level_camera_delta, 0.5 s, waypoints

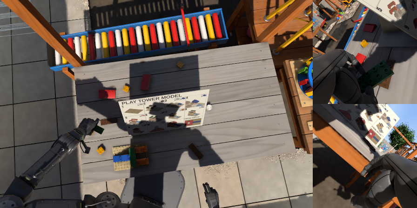R 291 1212 -273, -7 90 42, -14 -43 89, 42, tips 13 12 105, 19 67 106, 5 67 105, -8 34 55, -18 33 50. L -299 1047 64, 0 100 0, -48 0 -88, 16, tips 15 -19 91, 15 -58 92, 5 -38 53, -9 -36 47, -18 -35 43. Base. Camera 1933, 1 98 17, 100 -1 0

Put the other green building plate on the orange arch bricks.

R499422499500500500499t500500500i500501500m500500500r500500500l500500500 L499423499500500500485t500494498i501509496m500500500r500501500l500500500
